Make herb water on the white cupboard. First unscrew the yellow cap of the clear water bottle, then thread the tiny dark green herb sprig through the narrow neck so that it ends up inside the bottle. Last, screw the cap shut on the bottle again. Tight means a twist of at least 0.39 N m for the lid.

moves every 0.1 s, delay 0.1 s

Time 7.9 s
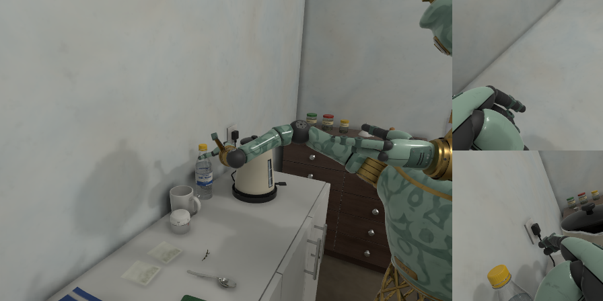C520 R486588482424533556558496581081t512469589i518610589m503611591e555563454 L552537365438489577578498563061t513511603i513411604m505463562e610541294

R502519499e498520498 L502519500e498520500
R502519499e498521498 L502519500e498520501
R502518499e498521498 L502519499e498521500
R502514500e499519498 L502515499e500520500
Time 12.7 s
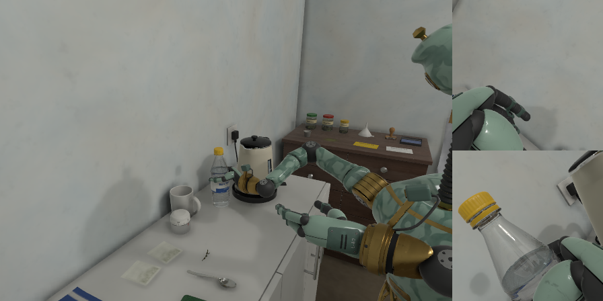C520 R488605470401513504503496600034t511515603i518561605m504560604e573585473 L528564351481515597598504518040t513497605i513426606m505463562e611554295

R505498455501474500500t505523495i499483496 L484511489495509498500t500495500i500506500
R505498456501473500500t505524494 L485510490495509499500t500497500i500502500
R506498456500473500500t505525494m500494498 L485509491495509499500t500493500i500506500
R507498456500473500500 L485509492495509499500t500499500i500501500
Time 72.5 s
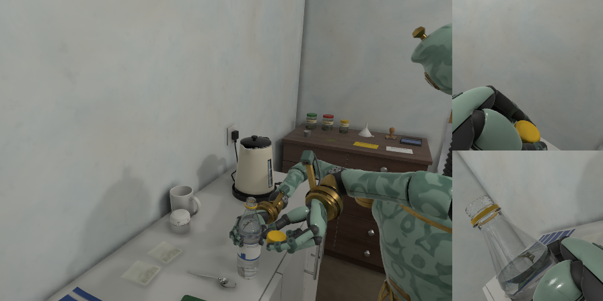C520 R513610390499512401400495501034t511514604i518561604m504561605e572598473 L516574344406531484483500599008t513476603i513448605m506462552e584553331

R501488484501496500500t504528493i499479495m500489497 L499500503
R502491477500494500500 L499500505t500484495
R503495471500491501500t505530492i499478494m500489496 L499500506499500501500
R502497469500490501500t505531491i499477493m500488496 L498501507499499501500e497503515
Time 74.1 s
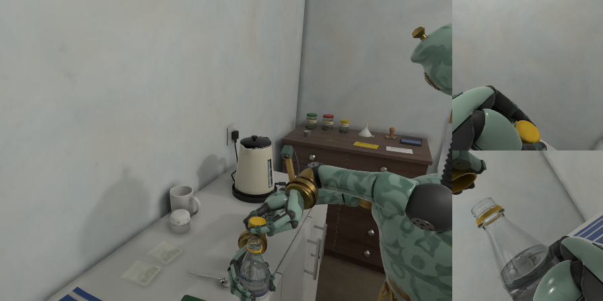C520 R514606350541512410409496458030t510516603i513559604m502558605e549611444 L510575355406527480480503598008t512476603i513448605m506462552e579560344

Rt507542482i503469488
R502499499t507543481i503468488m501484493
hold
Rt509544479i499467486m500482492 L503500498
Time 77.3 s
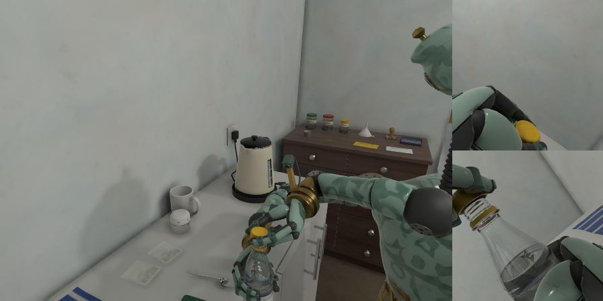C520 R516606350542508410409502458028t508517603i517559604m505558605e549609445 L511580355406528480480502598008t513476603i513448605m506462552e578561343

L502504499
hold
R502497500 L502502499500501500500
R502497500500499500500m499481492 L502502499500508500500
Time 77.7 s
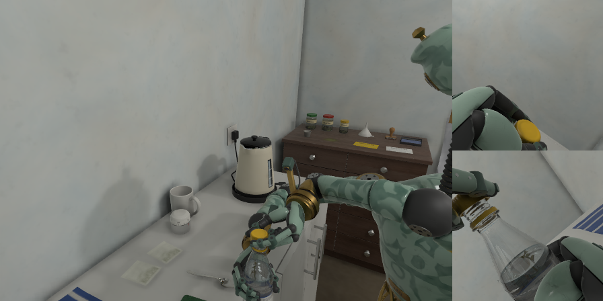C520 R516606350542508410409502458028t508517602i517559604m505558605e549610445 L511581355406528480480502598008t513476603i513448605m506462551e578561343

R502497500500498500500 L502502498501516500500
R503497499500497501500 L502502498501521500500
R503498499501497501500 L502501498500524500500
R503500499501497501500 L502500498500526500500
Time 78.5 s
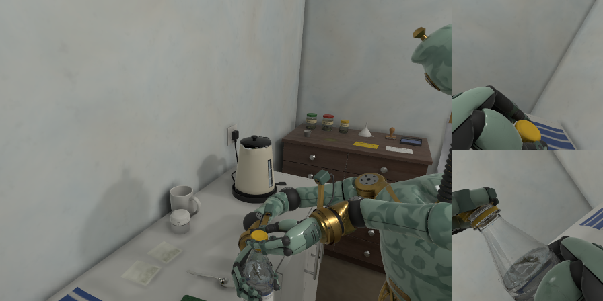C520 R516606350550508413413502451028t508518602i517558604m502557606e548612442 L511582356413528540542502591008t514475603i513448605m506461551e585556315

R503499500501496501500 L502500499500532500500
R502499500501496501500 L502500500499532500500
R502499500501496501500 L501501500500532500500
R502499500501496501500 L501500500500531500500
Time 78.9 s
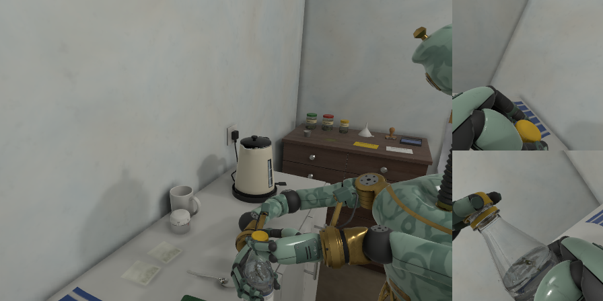C520 R517606350555508417416502445028t508518602i517558604m502557606e548613440 L512582357442528577580501560008t514476603i513448605m506461551e592563297

R502499500500496501500 L502500500500530500500
R502498501500496501500 L502499501500527500500
R503499501501497500500 L502499502500525500500
R503499501501498500500 L503499502500523500500
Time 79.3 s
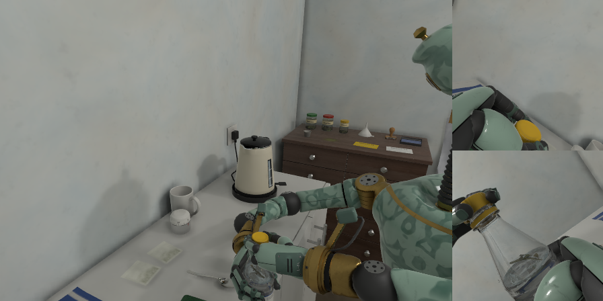C520 R517606350560508420420502440028t508518602i517558604m502557606e547613438 L513582357481528594598502519008t514476603i513448605m506461551e593565295

R502499501500498501500 L503500501500519500500t498484494
R502499501500498501500 L503500501500511500500
hold
hold
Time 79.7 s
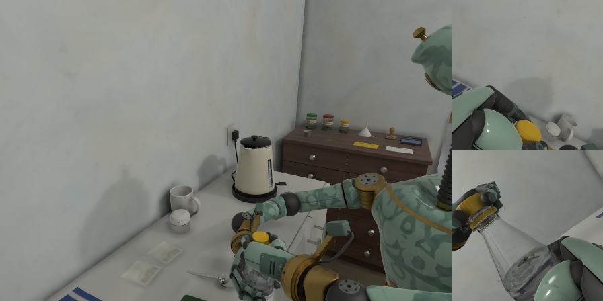C520 R517606350563508422422502437027t508518602i517558604m502557606e547613437 L514582357507528596600502492008t514476603i513448605m506461551e587566299

hold
hold
hold
R501499501 L501500502
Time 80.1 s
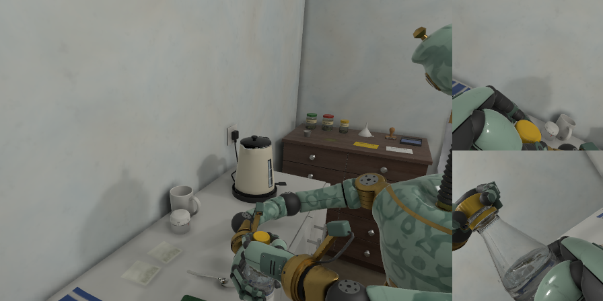C520 R517606350563508422422502437027t508518602i517558604m502557606e547613437 L514582358507528596600502492008t514476603i513448605m506461551e587566299

L502500502
hold
hold
L502500500
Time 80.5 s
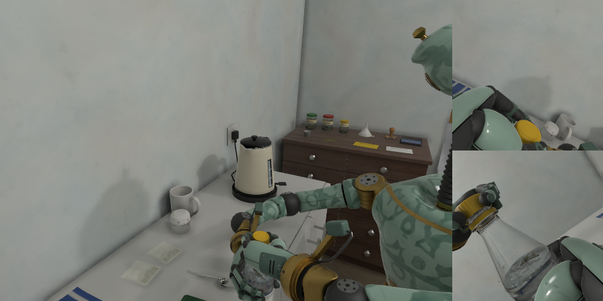C520 R517606351563508422422502437027t507518602i517558604m502557606e547613437 L514582358507528596600502492008t513476603i513448605m506461551e587566299

hold
hold
hold
hold
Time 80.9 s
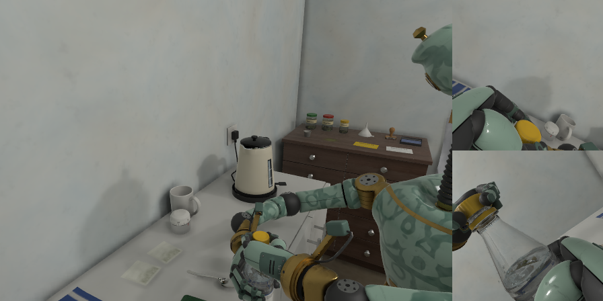C520 R517606351563508422422502437027t507518602i517558604m502557606e547613437 L514582358507528596600502492008t513476603i513448605m506461551e587566299

hold
hold
hold
Lt499485495i502513496
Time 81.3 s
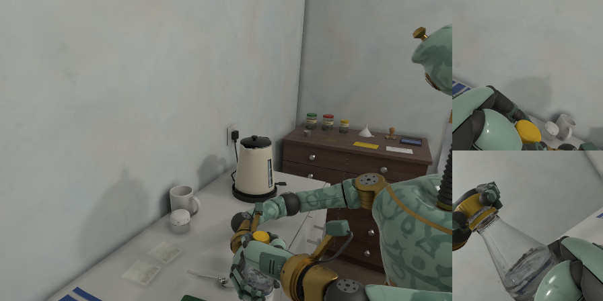C520 R517606351563508422422502437027t507518602i517558604m502557606e547613437 L514582358507528596600502492008t513476603i513448604m506461551e587566299

L503499498498500499500t499492498i501506498
L503499496497500499500t500501500i500499500m500500501
L503499496497498500500t500501500i500498500
L502500496499495500500t500502500i500498500
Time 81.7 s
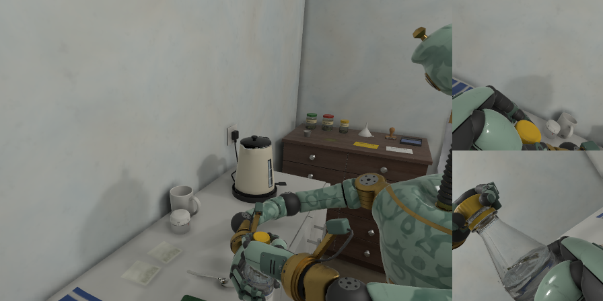C520 R517606350563508422422502437027t508518602i517558604m502557606e547613437 L514582357508530595600500492010t513477604i513447605m506461552e588565300

L503500496500485500500t500503500i500497500m500500499
L504499497500474500500t500509500i500491500m500501502
L505499499500467500500t500512500i500487500m500501505
R502499501 L506500501500463500500t500508501i500487500m500503507
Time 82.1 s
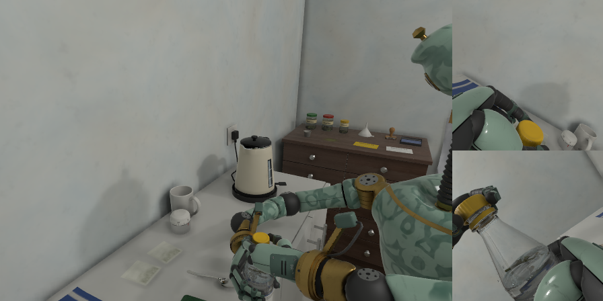C520 R517606350563509423422502437027t508518602i517558604m502557606e547613437 L514582356486531594599500515017t513481604i513442605m506462552e594562296

L505501503500458500500i500494500m500501506e495489515
L504500503500454500500t499500500i499500500m500500505
L503499504500453500500i500502500m500499504
L503499504499452500500i500502500
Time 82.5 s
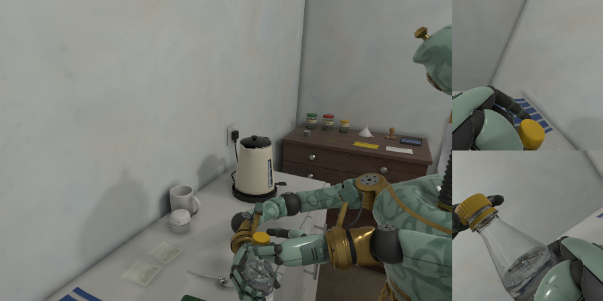C520 R517606350563508423422502437027t508518602i517558604m502557606e547613437 L514582355433531568571499570029t513489604i513431605m506464560e594556303

L503499504499454501500
L503499505500459501500
L502500503500475500500e482513537
L502501499500491500500e485513506
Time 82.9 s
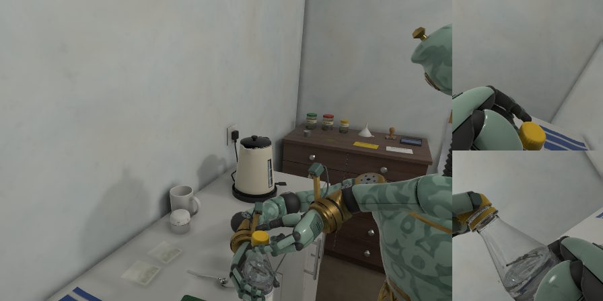C520 R517606351563508422422502437027t508518602i517558604m502557606e547613437 L514582356405531510511500599028t513489604i513433605m506463562e586551333

L502500497500496501500t500497500i500503500e487512498
L500499498500487501500t500495500i500505500e487515516
L498500502500478500500t500497500i500503500
L500500504500484500500t500496500i500505500
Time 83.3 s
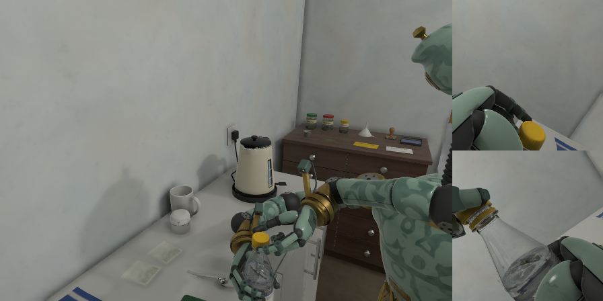C520 R517606350563509423422502437027t508518602i517558604m502557606e547613437 L513582355405531494493500600025t513486604i513435605m506463562e581556338

Lt500497500i500505500
Lt500497500
Lt500496500i500505500
Li500501500
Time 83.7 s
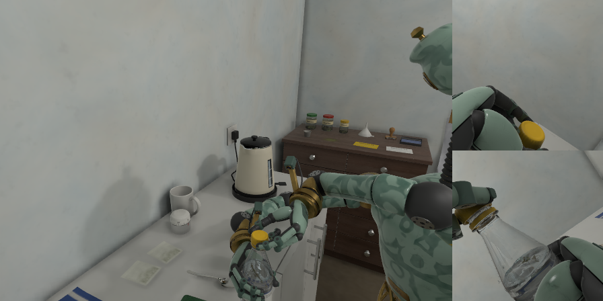C520 R517606351563508422422502437027t508518602i517558604m502557606e547613437 L513582356407531480479500598019t513483604i513440605m506463562e579559344

Lt500497500i500499500
Lt500497501
Lt500497500
Lt500496500
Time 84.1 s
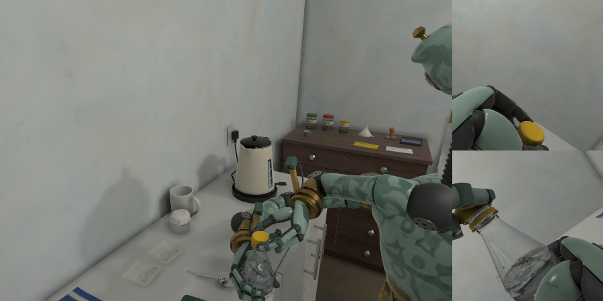C520 R517606351563508422422502437027t507518602i517558604m502557606e547613437 L513582356407531481480500598016t513480604i513440605m506463562e579559344

Lt500495500
Lt500494499i501507499
Lt501488496i502515496m500500497
Lt501482494i502520494
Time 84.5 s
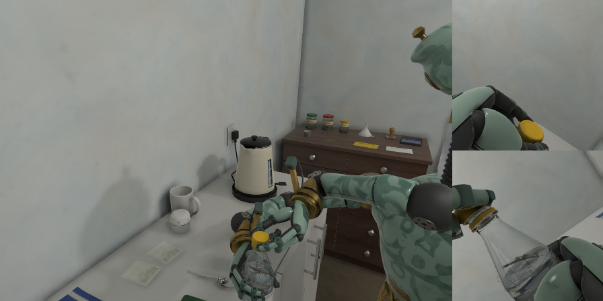C520 R517606351563508422422502437027t508518602i517558604m502557606e547613437 L513582355407531481480500598013t513477605i513440605m506463562e579559344

L502500499500502500500
L500500498500511500500t501482494m500500497
L499500497500521500500
L499500496500528500500m500500497
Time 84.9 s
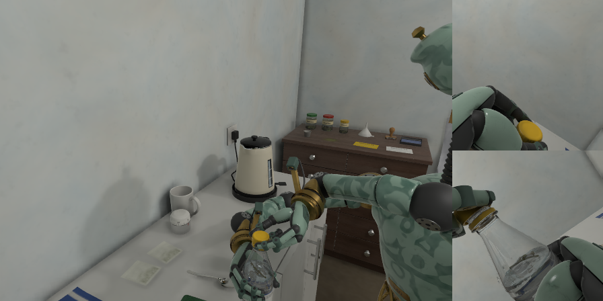C520 R517606351563508422422501437027t507518602i517558604m502557606e547613437 L512582356406531488487500599010t513476604i512443605m506463559e580558341

L500500497500533500500
L500501498500536500500
L501501499500538499500m500500498
L501501499500541499500
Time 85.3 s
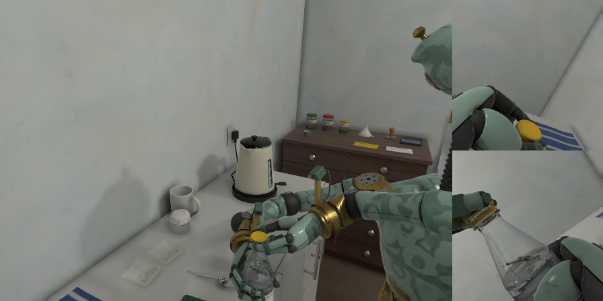C520 R517606351563508422422502437027t509518602i517558604m502557606e547613437 L511582356411530533535501594009t513475604i512443605m506463556e585554320

L501501499500542500500
L501501499500541500500m500499498
L500501499500540499500
L500500500501538500500
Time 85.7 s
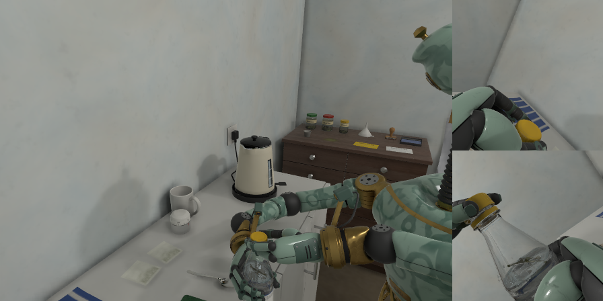C520 R517606351563508422422502437027t508518602i517558604m502557606e547613437 L512583357448531579584500555009t513474604i512443605m506462554e593562297

L501499501501535501500
L501499501500530500500
L502499502500525500500t501488496i502512497
L502500500500515500500t500496499i501504499
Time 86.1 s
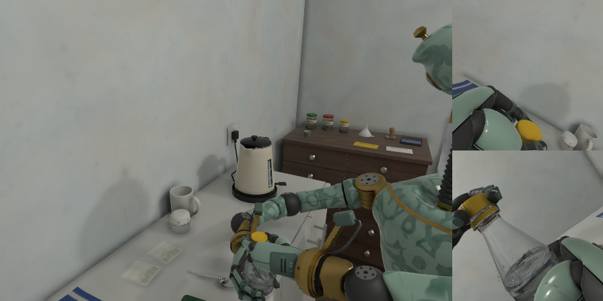C520 R517606351563508422422502437027t508518602i517558604m502557606e547613437 L513582357495531595600501505010t513475604i512443605m506462553e591561299

L503501498t500501500i500499500
L503500498500499499500t500502500i500498500
L503499497500495500500t500502500i500497500
L503499498501485500500t500503500i500496500
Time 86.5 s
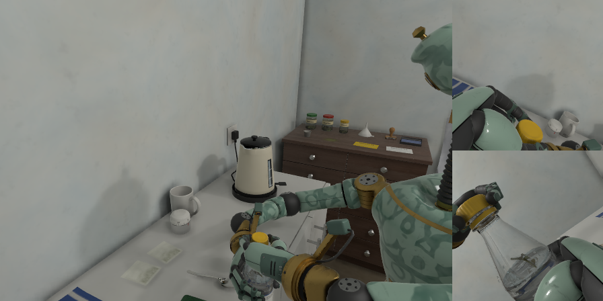C520 R517606351563508422422502437027t508518602i517558604m502557606e547613437 L514583356507531595600500493013t513477604i513441605m506462553e588563301

L503499499501475500500t500511500i500491500m500501504
L505500500500470500500t499512500i500493500m500500505
L506501501499468500500t499508500i500497500m500500505
L505502501499464499500t500502500m500500505e495504501
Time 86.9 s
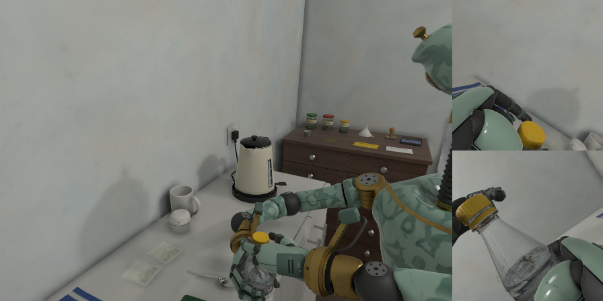C520 R517606351563508423422502437027t508518602i517558604m502557606e547613437 L514582356475530592597500526026t513486604i513433605m506462556e595562295

L503500502500459500500
L503498503500457501500m500501504
L503499504500456501500i500499500
L503499504500456501500
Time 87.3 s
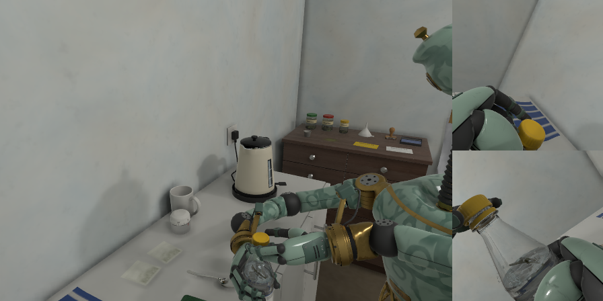C520 R517606350563508423422502437027t508518602i517558604m502557606e547613437 L514583355428531562565499576028t513488604i513434605m506463561e591558303

L503499504500458500500t500499500i500500501
L501499503499463500500t500496500i500503500
L500500502499468500500t500490499i501510499m500500498
L500500500500478500500t500496500i501504500m499500500
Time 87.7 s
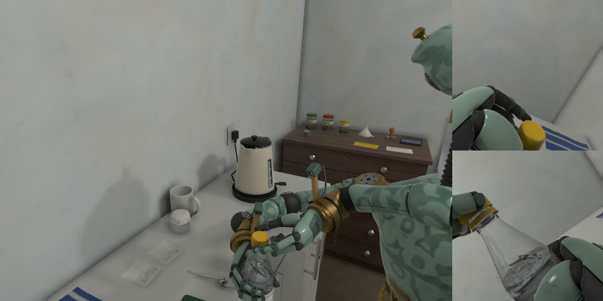C520 R517606351563508422422502437027t508518602i517558604m502557606e547613437 L513582356405531508509500600026t513487604i513434605m506463562e583554331

Lt500503500i500498500
L502499498500499501500m500500501
hold
hold
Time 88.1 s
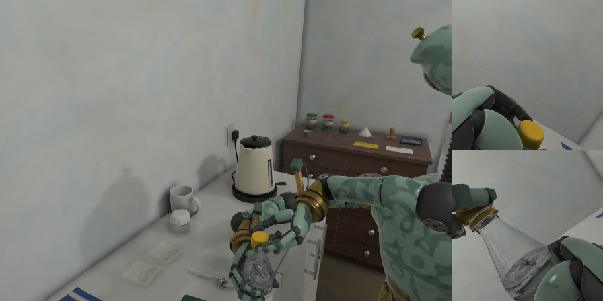C520 R517606351563508422422502437027t508518602i517558604m502557606e547613437 L513583356406531489489500599023t513486604i513436605m505463562e580557340

hold
hold
L501500499
hold
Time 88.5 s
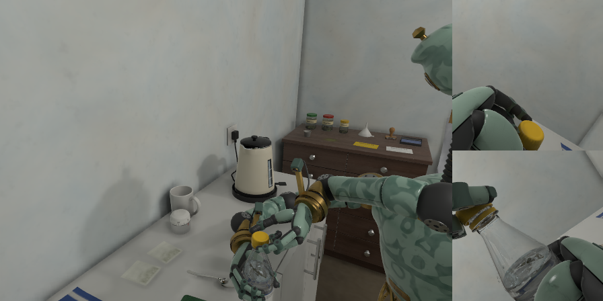C520 R517606351563508422422502437027t508518602i517558604m502557606e547613437 L513582356405531490489500599026t513487604i513435605m505463562e580557340

hold
hold
hold
hold
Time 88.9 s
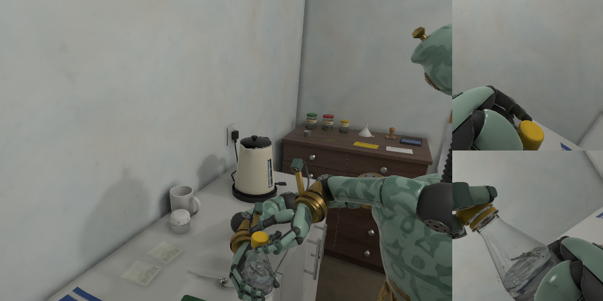C520 R517606351563508422422502437027t508518602i517558604m502557606e547613437 L513583356405531490489500599026t513487604i513435605m505463562e580557340

hold
hold
Lm499500501
hold
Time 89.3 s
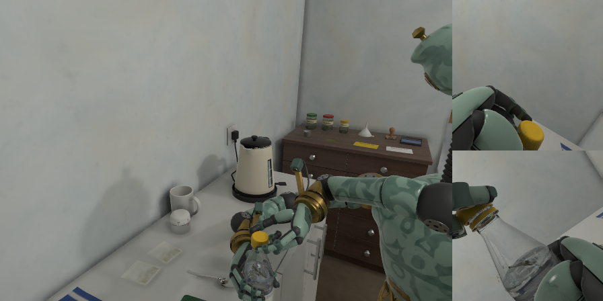C520 R517606351563508422422502437027t508518602i517558604m502557606e547613437 L513582356405531490489500599026t513487604i513435605m505463562e580557340

hold
hold
Lt500495500i500505500
Lm501500500
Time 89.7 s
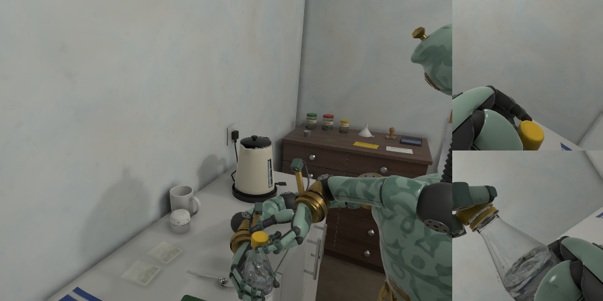C520 R517606351563508422422502437027t508518602i517558604m502557606e547613437 L513582356405531490489500599026t513487604i513435605m505463563e580557340

hold
Lt500496500i500504500
Li500504500
Lt500497500i500504500
